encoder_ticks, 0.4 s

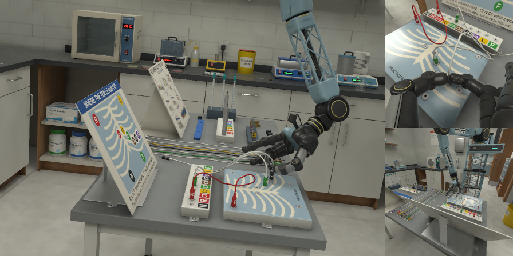R joints 46 86 -6 122 -58 -69 65, 446 -180 860, 71 31 -63, 39 -92 -1, 0, tips 0 -14 158, 30 118 163, 0 10 161, -30 120 161. Torso joints 827. Camera 908 1137 1298, -15 -96 -24, -99 13 9
2567,3027,1977,3438,1392,1258,2783,0,0,-14,158,30,118,163,0,10,161,-30,120,161,827

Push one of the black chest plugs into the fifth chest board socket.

2568,3035,1977,3430,1394,1259,2782,0,0,-7,155,30,112,167,0,-2,154,-30,112,166,826
